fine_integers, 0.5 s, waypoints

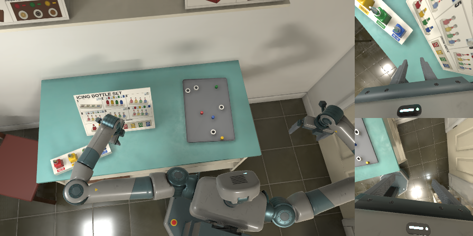R 481 -319 320, 0 0 -100, 0 -100 0, 128. L 242 610 166, 0 1 -100, 100 -3 0, 44. Base. Camera -121 212 1659, 36 8 -93, 27 -96 2
48060,-31919,31987,31400,-3,-34,12800,24220,60990,16634,-22418,-21852,-80,4419,0,0,0

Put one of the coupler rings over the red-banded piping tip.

48027,-31908,32002,31413,-1,-16,12800,31267,50486,14634,-12073,-28977,-29,4419,27,5,5
